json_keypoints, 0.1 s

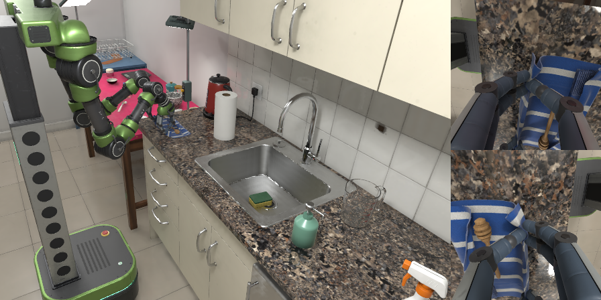R 489 -35 946, -6 0 -100, -100 -1 6, 0, tips 0 -8 146, 12 4 148, -12 4 147. L 495 121 947, -6 0 -100, 100 2 -6, 0, tips 0 9 146, 12 -3 147, -12 -3 147. Base. Camera -178 -1549 1774, 49 71 -50, 84 -54 5
{"right": {"points": [496.5, -34.3, 1065.5, 499.1, -34.5, 945.2, 479.2, -34.8, 946.4], "thumb": [0.0, -8.1, 146.3], "index": [11.5, 4.2, 147.7], "middle": [-11.5, 4.2, 147.1]}, "left": {"points": [502.8, 121.8, 1066.6, 505.2, 121.6, 946.2, 485.3, 121.2, 947.5], "thumb": [0.0, 8.7, 146.0], "index": [11.5, -3.2, 147.2], "middle": [-11.5, -3.3, 147.5]}, "base": [0.0, 0.0, 0.000]}

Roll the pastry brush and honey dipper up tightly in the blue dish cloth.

{"right": {"points": [498.9, -34.5, 1071.6, 500.7, -34.9, 951.1, 480.3, -35.2, 952.6], "thumb": [0.0, 2.2, 142.1], "index": [11.5, -5.0, 143.6], "middle": [-11.5, -3.1, 143.9]}, "left": {"points": [505.2, 122.2, 1072.2, 506.7, 122.1, 951.8, 486.7, 121.8, 953.2], "thumb": [0.0, -1.1, 141.6], "index": [11.5, 4.2, 143.7], "middle": [-11.5, 5.1, 143.9]}, "base": [-0.1, -0.1, 0.000]}
